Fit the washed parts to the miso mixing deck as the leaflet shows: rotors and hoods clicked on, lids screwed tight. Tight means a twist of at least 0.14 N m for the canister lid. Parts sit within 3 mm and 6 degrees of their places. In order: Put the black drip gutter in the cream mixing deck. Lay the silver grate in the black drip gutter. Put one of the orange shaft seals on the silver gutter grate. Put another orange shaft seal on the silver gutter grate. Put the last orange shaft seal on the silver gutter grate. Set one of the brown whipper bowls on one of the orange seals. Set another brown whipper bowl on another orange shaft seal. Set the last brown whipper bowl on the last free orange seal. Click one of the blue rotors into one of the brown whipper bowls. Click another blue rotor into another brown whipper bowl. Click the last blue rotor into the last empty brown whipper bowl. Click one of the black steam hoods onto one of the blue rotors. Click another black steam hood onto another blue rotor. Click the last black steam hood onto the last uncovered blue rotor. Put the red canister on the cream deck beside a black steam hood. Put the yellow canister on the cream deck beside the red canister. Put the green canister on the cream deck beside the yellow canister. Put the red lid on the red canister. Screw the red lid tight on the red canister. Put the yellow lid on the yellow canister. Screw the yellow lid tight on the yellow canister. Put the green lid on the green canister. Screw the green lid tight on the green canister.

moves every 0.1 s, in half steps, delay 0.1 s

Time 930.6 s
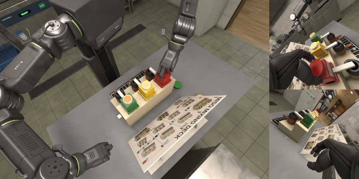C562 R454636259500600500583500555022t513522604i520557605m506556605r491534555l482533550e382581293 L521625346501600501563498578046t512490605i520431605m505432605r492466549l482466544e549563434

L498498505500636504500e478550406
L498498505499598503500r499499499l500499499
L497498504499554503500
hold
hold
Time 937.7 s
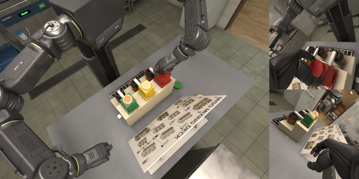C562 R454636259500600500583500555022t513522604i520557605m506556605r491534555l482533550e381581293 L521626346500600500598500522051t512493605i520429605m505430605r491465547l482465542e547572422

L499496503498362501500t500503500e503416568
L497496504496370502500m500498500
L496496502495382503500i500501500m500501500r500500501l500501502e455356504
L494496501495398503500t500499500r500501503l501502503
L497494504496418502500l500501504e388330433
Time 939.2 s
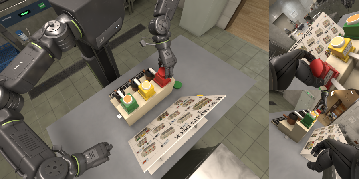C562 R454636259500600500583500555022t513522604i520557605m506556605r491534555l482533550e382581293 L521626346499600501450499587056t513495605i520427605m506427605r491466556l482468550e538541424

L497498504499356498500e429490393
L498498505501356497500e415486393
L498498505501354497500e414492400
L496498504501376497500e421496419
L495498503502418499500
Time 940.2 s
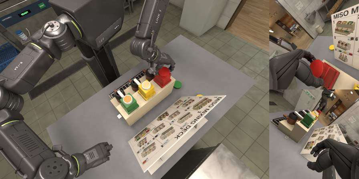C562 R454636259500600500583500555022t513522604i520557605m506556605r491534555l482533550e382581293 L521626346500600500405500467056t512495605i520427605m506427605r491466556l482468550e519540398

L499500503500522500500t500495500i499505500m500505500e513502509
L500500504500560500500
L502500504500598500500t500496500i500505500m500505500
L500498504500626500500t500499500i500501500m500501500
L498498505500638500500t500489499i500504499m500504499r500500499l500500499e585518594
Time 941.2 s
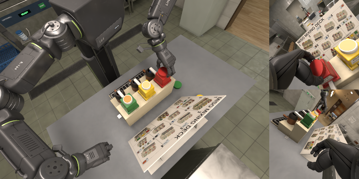C562 R454636259500600500583500555022t513522604i520557605m506556605r491534555l482533550e382581293 L521626346500600501441499580046t513490604i519431605m505432605r492466553l482467548e538543422

L500500504498606501500i499515498r500500498l500500498
L499498503496588502500r500500498l500500498e504500518
L500498500496584502500e537560529
L500498500496590502500t502476495r500500498l500500498e564632539
L502498504498598501500
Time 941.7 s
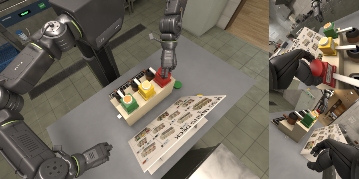C562 R453636259500600500583500555022t513522604i520557605m506556605r491534555l482533550e381581293 L521626346501600501513499599046t512490604i520431605m505432605r492466550l482467545e541543431

L504498507499582503500
Lt502475495r500499498l500499499
L498498505498522501500
L497498504
hold
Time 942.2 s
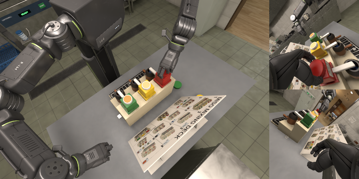C562 R454636259500600500583500555022t513522604i520557605m506556605r491534555l482533550e381581293 L521626346500600500557500582046t513490604i520432605m505432605r492466548l482466543e549564435

hold
L501498502500522500500
L499498503500544500500
L500498504500562500500
L500498504500568500500
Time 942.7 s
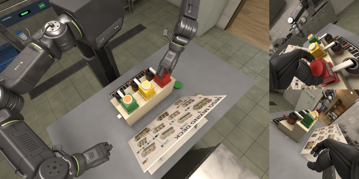C562 R454636259500600500583500555022t513522604i520557605m506556605r491534555l482533550e381581293 L521626346500600500565500576046t513490604i520432605m505432605r492466548l482466543e550567434

L500500504500570500500
L500500504500570500500
L500500504500572500500e484520441
L498500505500568500500t497475495r500499499l500499499e481504440
L498500505500550500500
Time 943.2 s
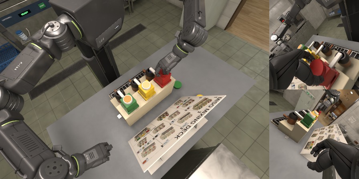C562 R454636259500600500583500555022t513522604i520557605m506556605r491534555l482533550e381581293 L521626346500600500593500536046t516490604i519431605m505432605r492466548l482466543e549575425

hold
L500498504500494500500t491475495m501510498r500499500
hold
Lt488475494i501515498m502510498
hold
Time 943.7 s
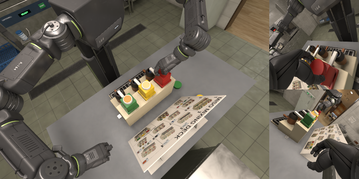C562 R454636259500600500583500555022t513522604i520557605m506556605r491534555l482533550e381581293 L521626346500600500598501522045t518490604i518431605m504433605r492464547l482465542e547574422

hold
Lt492482497i501510499m501508498
L500498504t497495500i500503500m500502500
Lt500501500i499499500m500499500
Lt500501500i499499500m500499500
Lt500502500i500498500m500498500
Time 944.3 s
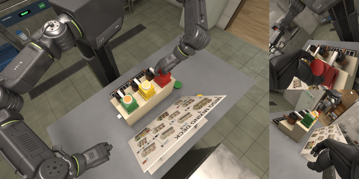C562 R454636259500600500583500555022t513522604i520557605m506556605r491534555l482533550e381581293 L521626346500600500597500523048t517492605i518429605m504432605r492464547l482465542e548574422

Lt500502500i500498500m500498500
Lt499507500i501494500m500494500r500500501l500500501
Lt498505500m501493500r500500503l501502504
Lt497503500i501497500m502493500r500501503l500501503
L499488503t497503500i501497500m501495500r500502505l501502505
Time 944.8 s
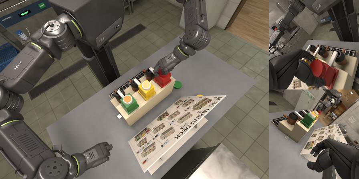C562 R454636259500600500583500555022t513522604i520557605m506556605r491534555l482533550e382581293 L521626346500600500597500523061t516497605i519423605m504425605r492464549l482466544e547574422

L499472503t498506500i501495500m501494500r500501503
L502450504500498500500r499499503l500501503
L506430508500494500500t499504500m500497500r500500502l500500502
L528436515500480500500r500500502
L557464525500458500500i500499500
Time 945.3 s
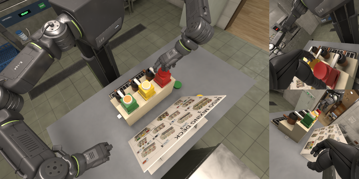C562 R454636259500600500583500555022t513522604i520557605m506556605r491534555l482533550e382581293 L522618346500600500597500525073t513504605i520419605m505418605r492465554l482467549e547572423

L593500539500434500500l500500501e520494586
L621528554500412500500r500501501e521498610
L636546566500398500500e517502623
L639556576497392499500e510506627
L635562582497390499500e502506620
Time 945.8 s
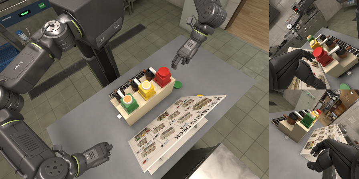C562 R454636259500600500583500555022t513522604i520557605m506556605r491534555l482533550e382581293 L543620355500600500570500571073t513504605i520418605m505418605r492466555l482467550e551570440

L629568588499388498500
L624572592500390500500
L618576598499390498500
L609582602499392498500
L603584607499394498500
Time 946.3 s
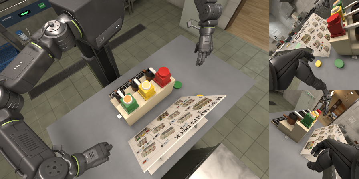C562 R454636259500600500583500555022t513522604i520557605m506556605r491534555l482533550e382581293 L569635373500600500498500600073t513504605i520418605m505418605r492466555l482467550e550571463

L595586609499396498500e486526556
L590590614499398498500e487536549
L583594617499398498500
L579596619499400498500
L572594618501404497500
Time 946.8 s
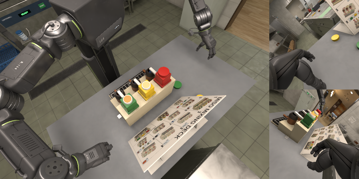C562 R454636259500600500583500555022t513522604i520557605m506556605r491534555l482533550e382581293 L588654396499600500431499573073t513504605i520418605m505418605r492466555l482467550e547576475

L565594617501408497500
L554580603501422497500
L537562580501442497500
L523540551501462497500
L511520526
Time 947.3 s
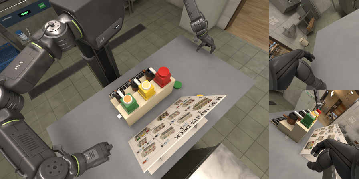C562 R454636259500600500583500555022t513522604i520557605m506556605r491534555l482533550e382581293 L600670417499600499403500525073t513504605i520418605m505418605r492466555l482467550e545586479

L504508512
hold
hold
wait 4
L497500499
hold
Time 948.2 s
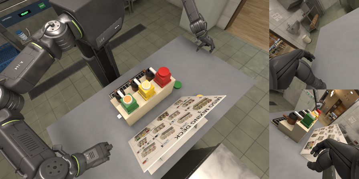C562 R454636259500600500583500555022t513522604i520557605m506556605r491534555l482533550e382581293 L601672419500600500402500520073t513504605i520418605m505418605r492466555l482467550e545587479

hold
hold
B500500499
B500500492
B500500480
B500500465
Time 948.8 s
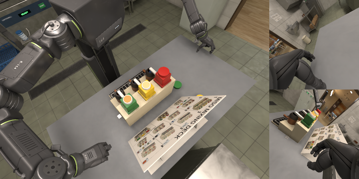C562 R452636259500600500584500555022t513522604i520557605m506556605r491534555l482533550e381581293 L601672417500600500402500521073t513504605i520418605m505418605r492466555l482467550e546587477

B500500451
B500500440
B500500433
B499500428
B499500426
